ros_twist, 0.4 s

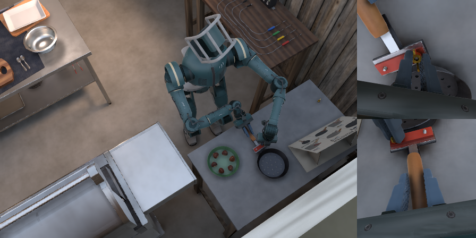R 487 106 954, 80 17 -58, 20 -98 -1, 23. L 579 154 958, 0 -1 -100, 42 91 -1, 13. Base. Camera 1058 -484 2849, -40 10 -91, 37 93 -6

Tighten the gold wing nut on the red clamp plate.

right_twist: {linear: {x: 0.000, y: 0.000, z: 0.000}, angular: {x: 0.00, y: 0.00, z: 0.00}}
right_gripper: {position: 0.000}
left_twist: {linear: {x: 0.000, y: 0.000, z: 0.000}, angular: {x: -0.01, y: 0.00, z: -0.02}}
left_gripper: {position: 0.043}
cmd_vel: {linear: {x: 0.000, y: 0.000}, angular: {z: 0.000}}
